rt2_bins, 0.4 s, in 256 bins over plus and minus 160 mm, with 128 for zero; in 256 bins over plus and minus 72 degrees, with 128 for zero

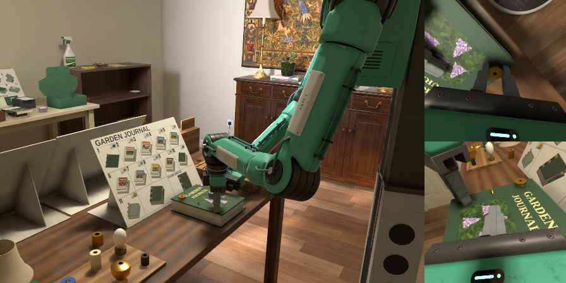R 456 -36 60, 39 87 -31, 91 -41 -1, 0. L 416 53 61, -1 -1 -100, -32 95 0, 24. Base. Camera 131 1123 612, 26 -92 -29, -96 -28 3

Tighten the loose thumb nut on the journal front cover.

0 128 128 128 128 128 128 255 128 128 128 127 127 43 218 128 128 128
